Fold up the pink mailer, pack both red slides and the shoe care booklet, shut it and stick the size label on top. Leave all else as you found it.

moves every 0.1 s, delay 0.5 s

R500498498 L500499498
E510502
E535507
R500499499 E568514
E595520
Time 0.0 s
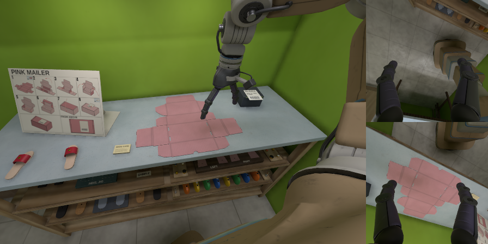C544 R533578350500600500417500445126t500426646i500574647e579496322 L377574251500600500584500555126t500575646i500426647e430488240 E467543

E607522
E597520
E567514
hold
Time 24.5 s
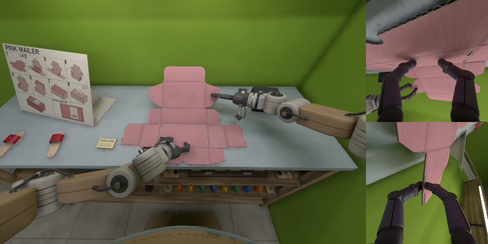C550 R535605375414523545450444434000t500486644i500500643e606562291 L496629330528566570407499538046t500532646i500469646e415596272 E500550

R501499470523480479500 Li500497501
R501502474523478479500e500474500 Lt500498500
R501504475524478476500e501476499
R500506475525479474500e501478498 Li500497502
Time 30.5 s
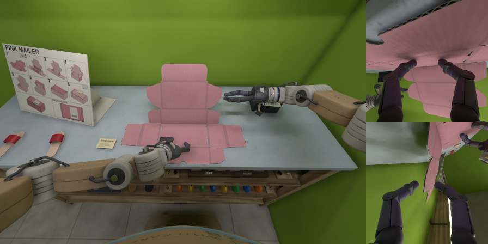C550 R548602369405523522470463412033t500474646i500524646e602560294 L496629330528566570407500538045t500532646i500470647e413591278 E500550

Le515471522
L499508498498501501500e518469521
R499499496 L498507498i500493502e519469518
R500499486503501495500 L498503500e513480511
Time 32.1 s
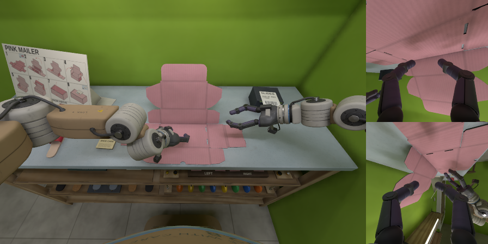C550 R546605338424553538458505410034t500475646i500525646e631553269 L495618336530570565410499543048t500532646i500467647e419560300 E500550

R467516475505498482500e408481568 L498480516498503501500
R457519484504499488500e396485553 L498476519498503501500
R453521490502500493500e405490532 L498476519498503501500
R460518494e431495515 L499480515498503501500
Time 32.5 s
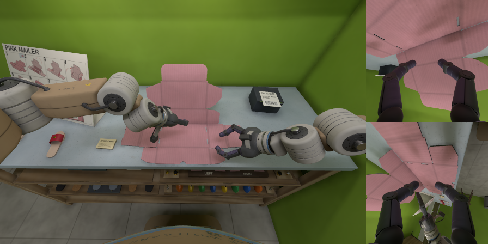C550 R533612318448571547468534412034t500475646i500525646e627554275 L495608346532573560412499548046t500532646i500469647e418551301 E500550

R476511497 L500487508
R489504498 L501493503
hold
L500499499
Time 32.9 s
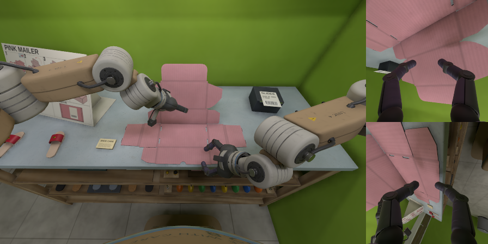C550 R518620308461577550479546414034t500475646i500525646e594550299 L494599354533576556414500551046t500532646i500469647e418544302 E500550

R500499498
hold
hold
L501499499
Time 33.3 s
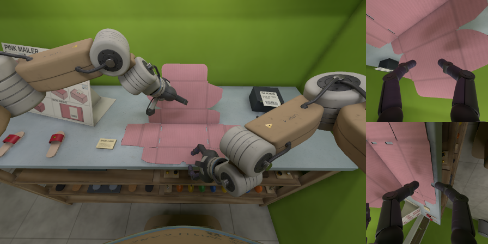C550 R510624308464578551479546414034t500475646i500525646e575549303 L494595357534577554415500553046t500532646i500469647e419540303 E500550

R501499498
hold
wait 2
R499498494500501500500e492496501 L502503512500501500500
R499498492500502500500e485493502 L504507526500502500500
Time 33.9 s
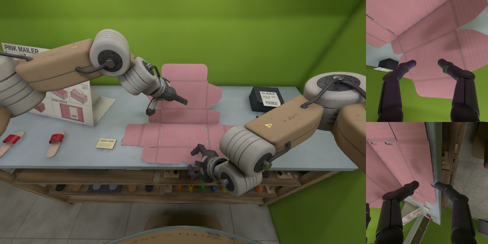C550 R510625308464578551479546414034t500475646i500525646e574549303 L494595358534577555415500553046t500532646i500469647e419540303 E500550

R500500495e491495501 L502508526
R500501498 L501507520
R500500499 L501507517
R500500500 L501507514
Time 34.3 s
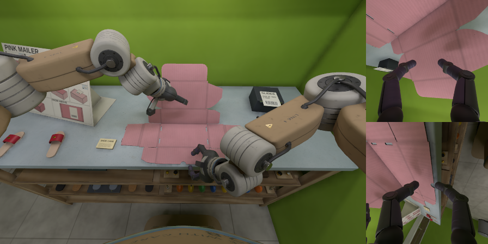C550 R510625308464578551479546414034t500475646i500525646e575549303 L494595358534577555415500553046t500532646i500469647e420540303 E500550

R500501503 L500505509
R500501506 L500503505
R500500510
R500499514
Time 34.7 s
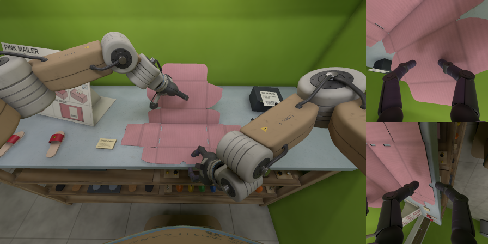C551 R510625306464578551478546414034t500475646i500525646e570547303 L496598368535577554416500555046t500532646i500469647e424541303 E500550

R500498514 L499497497
R500498510 L499497494500499500500
R500498505 L498502486496496501500
L496510476491491502500
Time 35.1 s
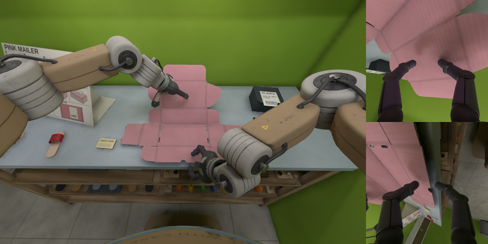C550 R510626308465578551478546414034t500475646i500525646e573549303 L496601373535577554416500555046t500532646i500469647e427543303 E500550

L494518467487486503500
L493523462484482504500
L493528464484480505500e524505499
L494534467484479506500e529501498
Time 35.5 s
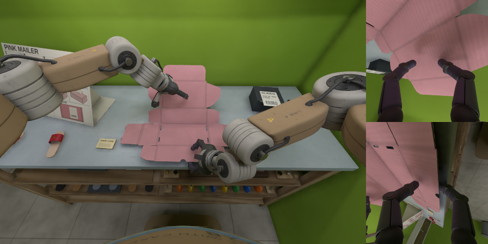C551 R510626314465578551478546414034t500475646i500525646e579549303 L495601372535577554416500554046t500532646i500469647e426543303 E500550

L495540473485478507500e537500496
L496540479487479507500e541508493
R500497499 L498529487493487504500e528512494
R500496499 L499518494497495502500e513510495
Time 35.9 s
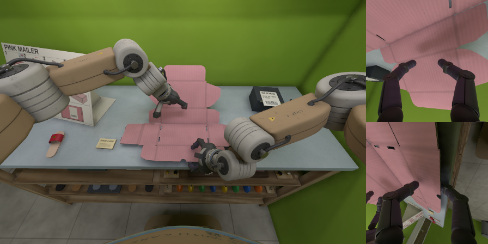C550 R510626315464578551478546414034t500475646i500525646e580549303 L493608360523586545407505537046t500532646i500469647e430545303 E500550

R499493498 L498510497e507505498
R499490498 L498509497i500500501
R499485502499500501500i500497499 Lt500496500i500507500
R499480508498499502500i500496499 Lt500491499i500513498
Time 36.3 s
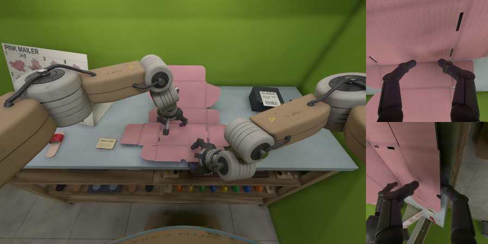C550 R510627315464578551478546414034t500475646i500525646e580549303 L490625348503595530400501506046t500532646i500469647e444547302 E500550

R500478514497498503500 Lt500486497i500519496
R501481518495498504500i500493498
R502485523494497505500i500492498 Lt500490499i500509499
R501489526492496506500i500491498 Lt500506503i500485504
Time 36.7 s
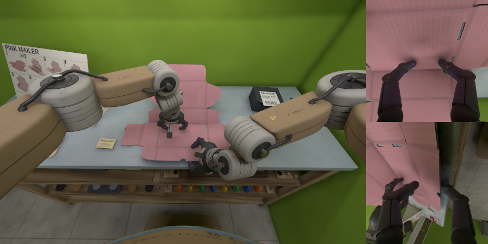C550 R510625315464578551478546414037t500475646i500528647e579548303 L490628348500596528400500502046t500532645i500469645e447548302 E500550

R501495528490495506500i500491498 Lt500510504
R501501529489494505500i500490498 Lt500511504i500484504
R502506528490493504500i500490498 Lt500510503i500485503
R502510524491494503500i500490498 Lt500511503i500485503
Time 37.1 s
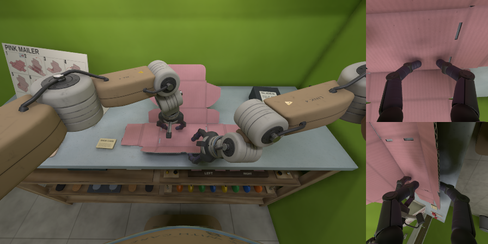C550 R510618320461579547478541412039t500475646i500530648e587543303 L489628348498596528400498501026t500526643i500484643e448548301 E500550

R503511519492495503500 Lt500511503i500484503
R502511515494496503500 Lt500512503i500484503
R502508509497498501500 Lt500513503i500485503
R502505503 Li500485503
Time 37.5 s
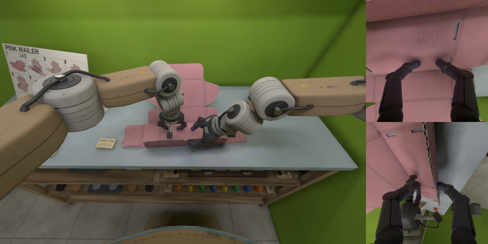C550 R510616331452581532482527405036t500475646i500528647e596543300 L490628348499596529400498502032t500527645i500478644e448548302 E500550

R502503501500500499500i500494499 Lt500513502i500485503
R502501499501501499500e502497499 Lt500514502i500485503
R503493491504503499500 Li500484503
R504485482508506499500 Lt500514502
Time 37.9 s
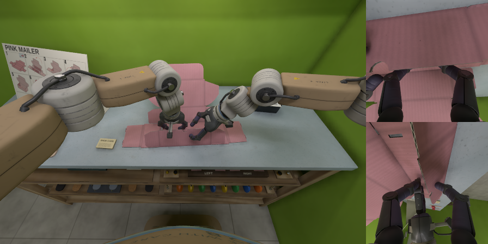C550 R511619339445582518489515402033t500475646i500524646e594545300 L490628348499596529400498502038t500528645i500473645e448547302 E500550

R506481476509506501500i500496500 Lt500515502i500483503
R509480474508505502500
R521477473502501506500i500498500
R535476476497496510500i500499500 Lt500513502i500482503
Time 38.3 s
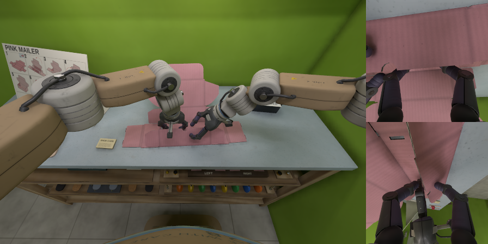C550 R511620340445582517490514401032t500475646i500523646e594545301 L491628348499596528400499502041t500529646i500471645e448547302 E500550

R546487492494493512500i500502500
R551499509493492512500i500504500 Lt500512502
R552508521492492513500i500504500 Li500482504
R548514525493492513500i500503500 Lt500510502
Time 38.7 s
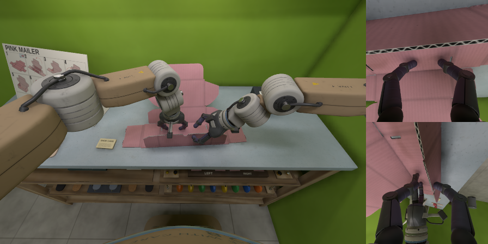C550 R514613331446578530482525405030t500475646i500521646e603543297 L490628348500596528400499501044t500532646i500471646e447548302 E500550

R538527524494493512500 Li500481503
R526537521494493511500 Lt500507501
R514537515495495509500 Lt500505501
R506528509496497506500 Lt500504501
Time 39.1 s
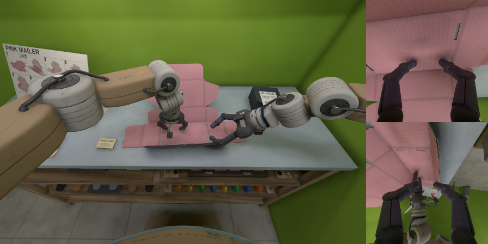C550 R531608328432570521486516402031t500475646i500522646e622544283 L490628348500596528400499501047t500534646i500470646e447548302 E500550

R501515503498499503500 L498510498500501500500
Lt500503500
R500499500 Lt500502500
Lt500501500i500482502
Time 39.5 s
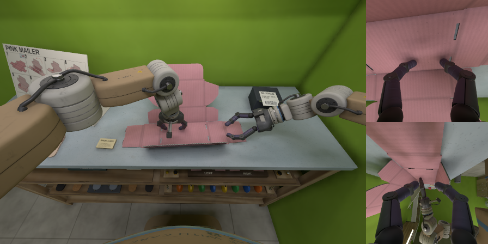C550 R548618338419558506495504400033t500475646i500525646e621551283 L490628348500596528400500501050t500536647i500470647e446548302 E500550

hold
Lt500500501
hold
Lt500499500
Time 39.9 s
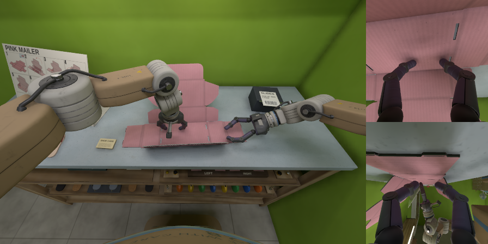C550 R549626340415553502499500400033t500475646i500525646e614556287 L490628348500596529400500501049t500535647i500469647e446548302 E500550

R498498500
Lt500499500
Lt500498500
Li500484502
Lt500497500
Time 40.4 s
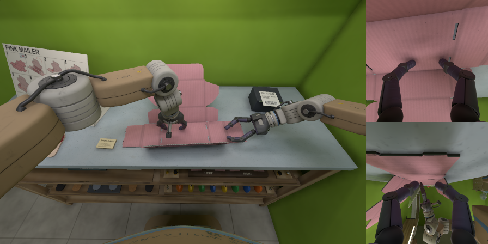C550 R550626340415553502498501400033t500475646i500525646e615556287 L490628348500596528400500501049t500534647i500468647e446548302 E500550

Rt500496501i500505501
Rt500476503i500524503
Rt500450497i500549498 Li500485503
Rt500440487i500565486 Lt500496501i500486503
Rt500449478i500556479 Lt500496500
Rt500470482
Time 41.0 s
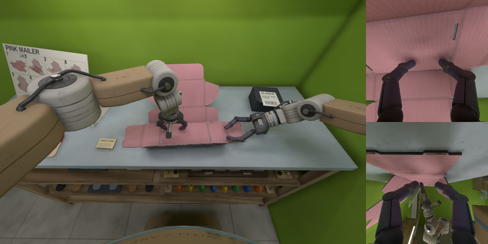C550 R549626340415553502498501400034t500474646i500525646e615556287 L490628348501596528400500501049t500533646i500467646e446548302 E500550

Lt500496500i500487503
Rt500491493
Lt500495500i500488503
Rt500499498
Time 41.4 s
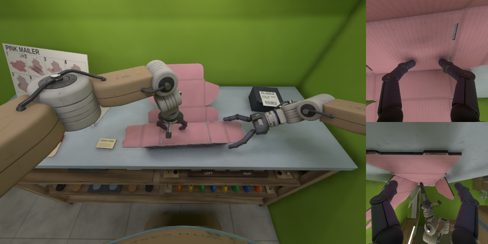C550 R550626340415553502498501400126t500419641i500579643e615556287 L490628348500596528400500501049t500533646i500467647e446548302 E500550

Li500488503
R497501507500497500500 Lt500494499
R494505519500494500500 Li500489503
R489505519500494500500
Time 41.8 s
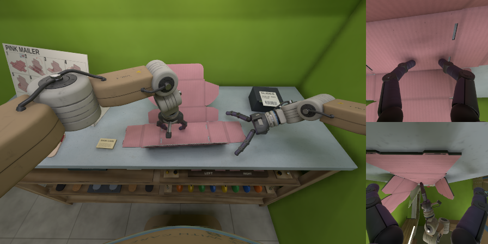C550 R550626340415553502498501400126t500399627i500602629e615556287 L490628348500596528400500501049t500533647i500467647e446548302 E500550

R485504509 Li500488503
R483503501
R482502498 Lt500498500
R483501498
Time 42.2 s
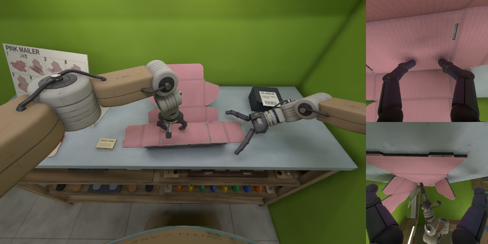C550 R549626343415553499501501400126t500398626i500602629e612556289 L490628348501596529400500501047t500531646i500468647e446548302 E500550

R485500498
R490499499 Lt500499500i500489502
hold
hold
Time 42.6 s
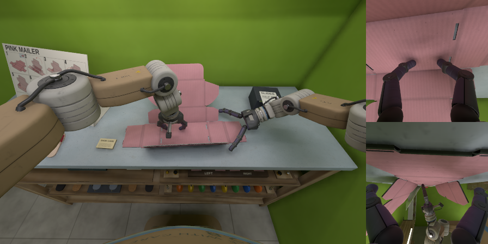C550 R543628346415553496505500400126t500398626i500602629e601559295 L490628348501596528400501502045t500530646i500468647e446548302 E500550

hold
R501497499t500507506 Lt500500501
R504495499t500512510 Li500489503
R506493500t500512509
